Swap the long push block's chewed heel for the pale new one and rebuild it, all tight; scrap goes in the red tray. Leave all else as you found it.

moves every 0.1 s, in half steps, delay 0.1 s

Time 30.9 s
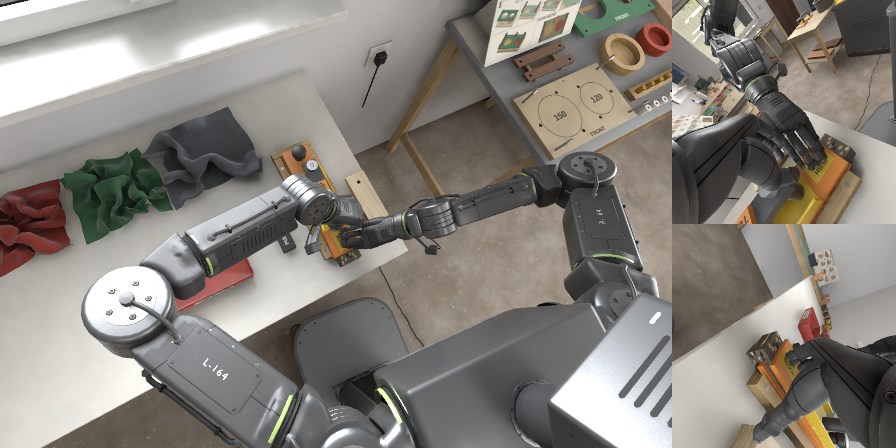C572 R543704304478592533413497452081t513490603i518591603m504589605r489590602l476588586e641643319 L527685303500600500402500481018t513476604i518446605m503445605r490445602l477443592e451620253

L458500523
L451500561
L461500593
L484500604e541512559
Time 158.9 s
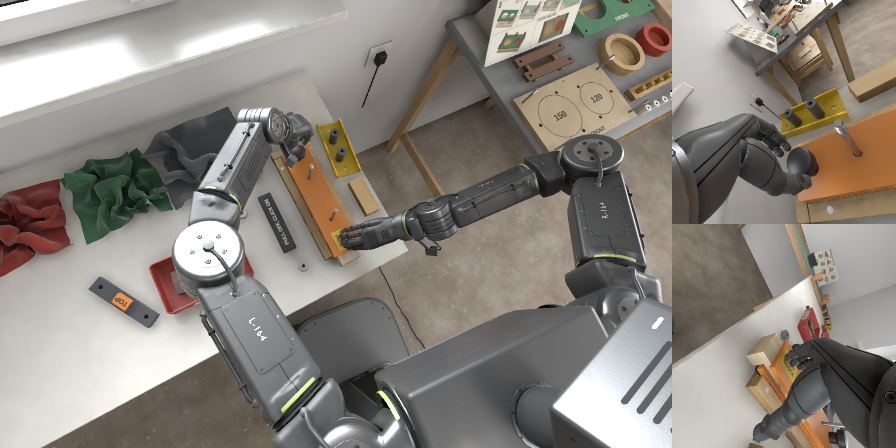C572 R543704303478592533412496452081t513490603i517588604m503589606r490590602l476588586e636634323 L500696357500600499432500427033t516486605i518441605m504440605r489440602l477439592e470632272

L563498421t498498500e452458467
L585498418t499500500
L570500435i500506500
L543502460t501501500i500502500m500505499
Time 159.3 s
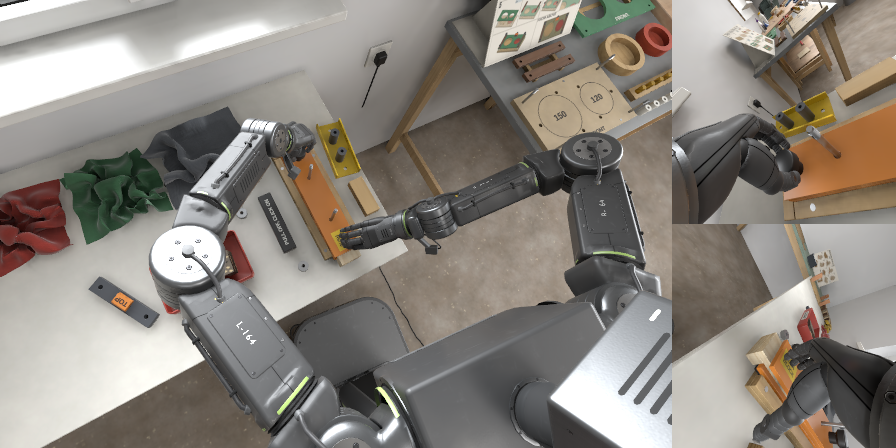C572 R543704303478592532413496451081t513490603i518589604m503589606r490590602l476588586e636634323 L504696349499600501432500427030t512480604i518439605m503436606r489438602l477439592e464627268

Lt501500500m500501500r501503500
hold
hold
hold
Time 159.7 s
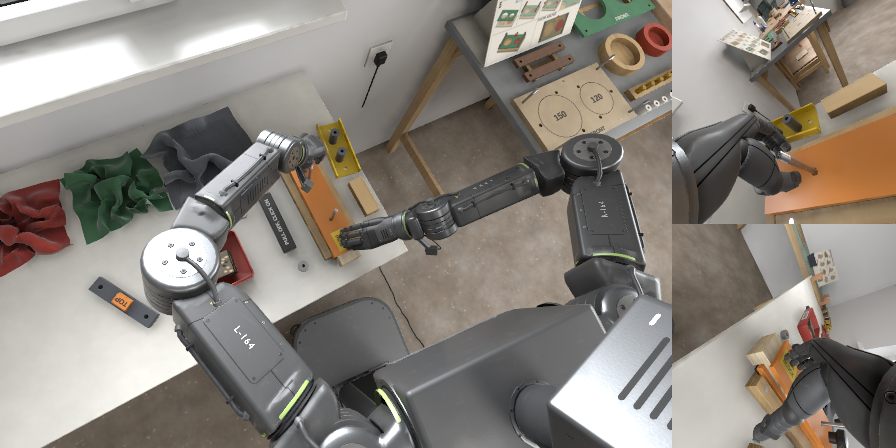C572 R543704303478592533413496452081t513490603i518589604m503589606r490590602l476588586e636634323 L510696344500600500431500427028t512481604i518441605m504440605r490440602l477439592e463624267

L501498497
hold
L500498500
L502500521
L498500544
L471500572
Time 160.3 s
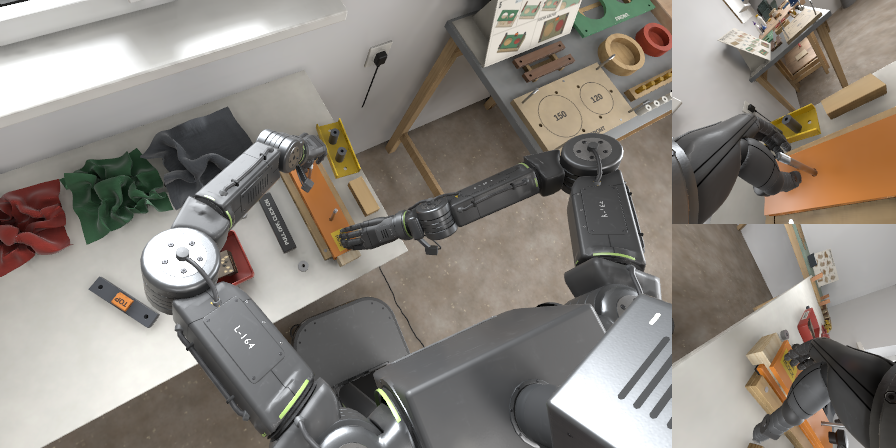C572 R543704303478592533413496452081t513490603i518589604m503589606r490590602l476588586e636634323 L510696345500600500431500427028t512481604i518441605m504440605r490440602l477439592e463625267

L437500587
L417502567
L417502533e517522508
L451502491t487494500
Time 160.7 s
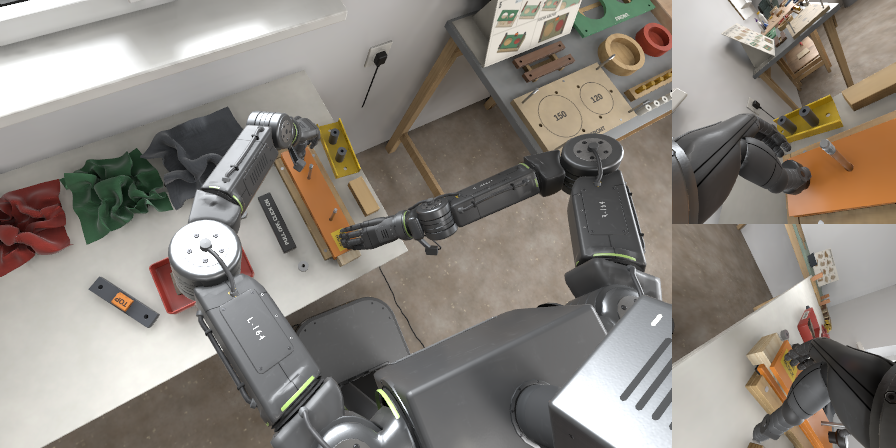C572 R543704303478592533412496452081t513490603i517589604m503589606r490590602l476588586e636634323 L504696355500600499431499427034t528487604i518441605m504440605r490440602l477439592e470631272

L506502451t489491499
L558500424t497497500
L585498418t499499500e464456474
L576500452t501501500
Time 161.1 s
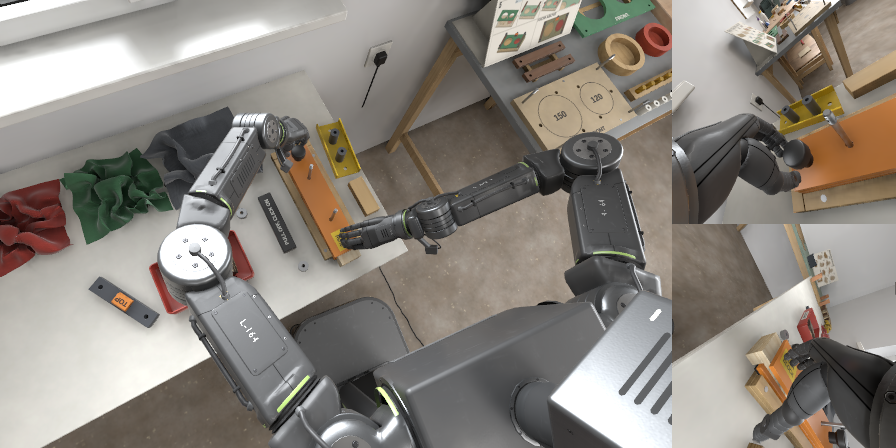C572 R543704303478592532413496451081t513490603i518589604m503589606r490590602l476588586e636634323 L500696353500600500432500427030t512480604i517435606m503440605r490440602l477439592e465629269

L546500501r500501499
L491500552r500503499
L446502581
L441502570r500500501
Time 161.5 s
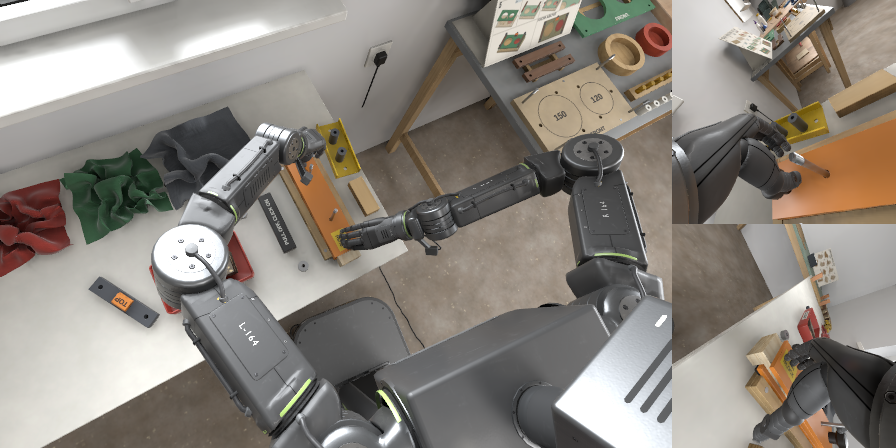C572 R543704303478592533413496452081t513490603i517588604m503589606r490590602l476588586e636634323 L509696350500600500431500427028t512481604i518441605m504440605r489440602l477439592e466627270

L456500543r500499500
Lt484496501
Lt478492501
Lt475489500
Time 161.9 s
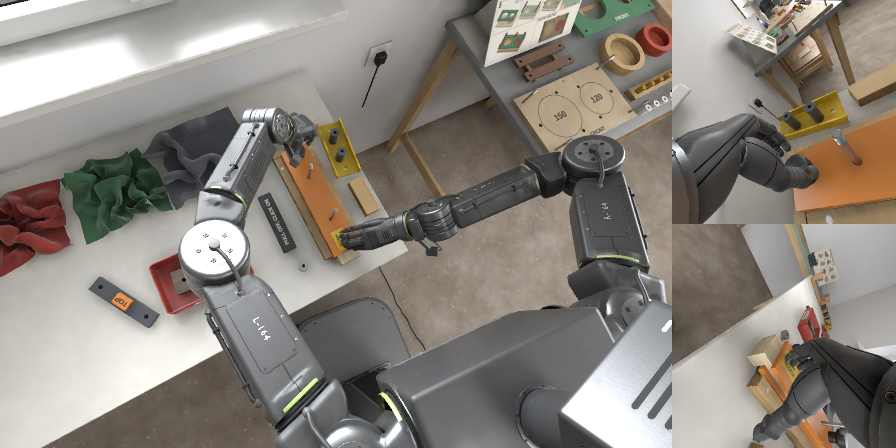C572 R543704303478592533412497452081t513490603i517588604m503589606r490590602l476588586e636634323 L503696357500600499432499427036t534489604i518441605m504440605r489440602l477439592e472632273

Lt472487499
Ri506487503 Lt470485499
Lt468484498
Ri507487503 L496504505500500500500t467482497
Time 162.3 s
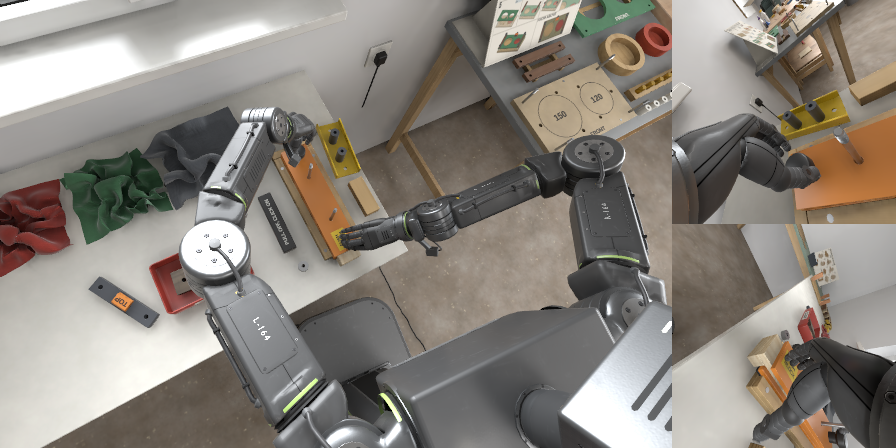C572 R543704303478592533412497452081t513490603i517588604m503589606r490590602l476588586e636634323 L503696357500600499432499427036t533489604i518441605m504440605r489439602l477439592e472632273

L496504505t467481496
Lt468479495
Ri507487503 Lt470478494
Lt471477494
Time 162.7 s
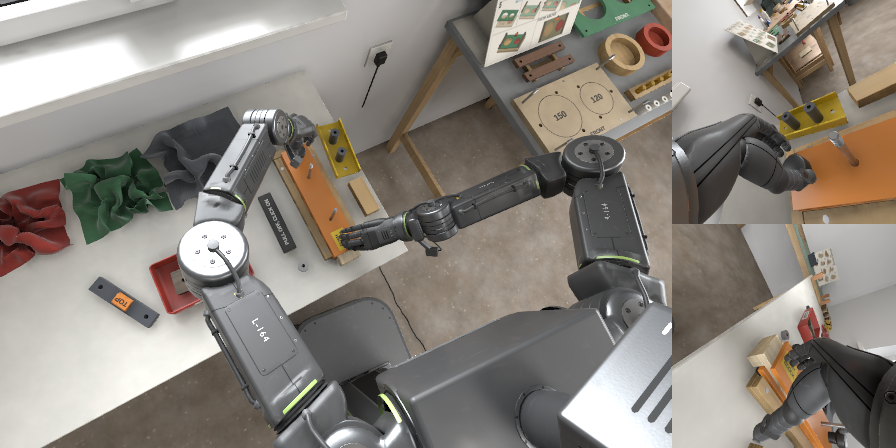C572 R543704303478592533412497452081t513490603i517588604m503589606r490590602l476588586e636634323 L503696356501600498433499426036t527489604i518441605m504440605r489439602l477439592e471631273

Lt472476493
Lt472476493
Lt473481494i500494500m500495500r500495500l500494500
Ri508487503 L484502520t473484495i500492500m500492500r500492500l500493500
L481500522504504502500r500494500l500493500
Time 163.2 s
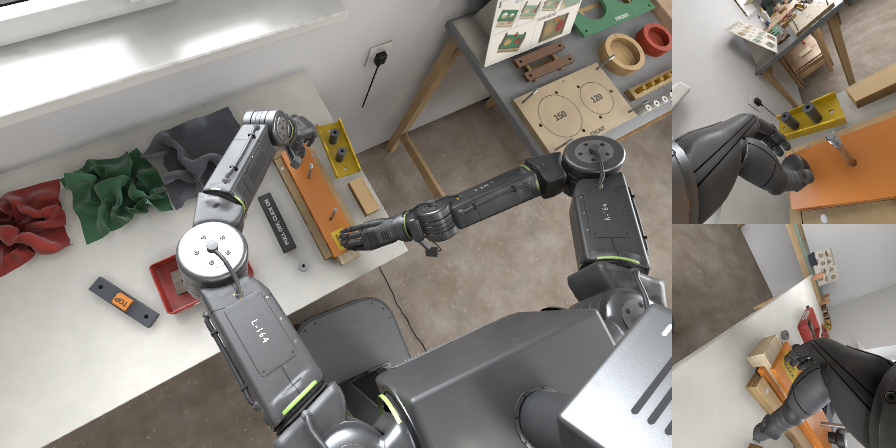C572 R543704303478592533412497452081t513490603i517587604m503589606r490590602l476588586e636634323 L504697356501600498433499426038t526488604i518438605m504437605r489437602l477435592e471631273

L480500520t472484495r500497500
L482500519
Lt481481494
Lt504504502
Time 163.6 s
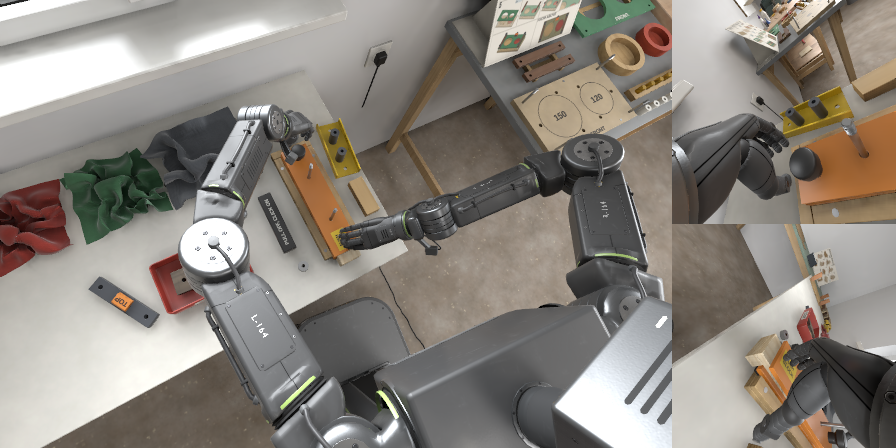C572 R543703303478592532412496452081t513490603i520588605m503589606r490590602l476588586e636634323 L501697359500600499432499427030t500476600i518433605m504432605r489432602l477430592e472632274

Lt512513505
Ri504486503 Lt513514504
Ri504486503 Lt508508502
hold
